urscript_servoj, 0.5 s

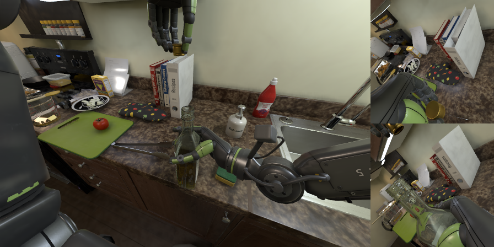R joints 133 20 -130 137 -31 -38 -128, 304 129 177, -32 92 -24, 94 33 2, 68, tips 15 0 125, 21 102 125, 4 63 126, -12 75 122, -28 87 109. L joints 155 18 -114 73 109 -115 93, 427 164 385, 0 -1 -100, -57 -82 1, 28, tips 15 -24 124, 21 -67 126, 4 -66 125, -12 -61 122, -28 -63 110. Torso joints 355. Head 20 38. Camera 103 30 422, 74 27 -62, 34 -94 0
servoj([2.3271, 0.3430, -2.2620, 2.3847, -0.5491, -0.6585, -2.2397]) # right
rq_move(76) # right
set_thumb([0.015, 0.000, 0.125]) # right
set_index([0.021, 0.102, 0.125]) # right
set_middle([0.004, 0.063, 0.126]) # right
set_ring([-0.012, 0.075, 0.122]) # right
set_little([-0.028, 0.087, 0.109]) # right
servoj([2.7002, 0.3066, -1.9885, 1.2814, 1.9105, -2.0080, 1.6223]) # left
rq_move(181) # left
set_thumb([0.015, -0.024, 0.124]) # left
set_index([0.021, -0.067, 0.126]) # left
set_middle([0.004, -0.066, 0.125]) # left
set_ring([-0.012, -0.061, 0.122]) # left
set_little([-0.028, -0.063, 0.110]) # left
set_torso([0.355])
set_head([0.3495, 0.6619])

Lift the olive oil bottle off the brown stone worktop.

servoj([2.4711, 0.3088, -2.2501, 2.3253, -0.3689, -0.6318, -2.1954]) # right
rq_move(255) # right
set_thumb([0.016, 0.043, 0.118]) # right
set_index([0.020, 0.071, 0.125]) # right
set_middle([0.005, 0.039, 0.119]) # right
set_ring([-0.012, 0.074, 0.121]) # right
set_little([-0.028, 0.085, 0.109]) # right
rq_move(191) # left
set_thumb([0.015, -0.027, 0.124]) # left
set_index([0.021, -0.065, 0.126]) # left
set_middle([0.004, -0.066, 0.126]) # left
set_head([0.3501, 0.6632])
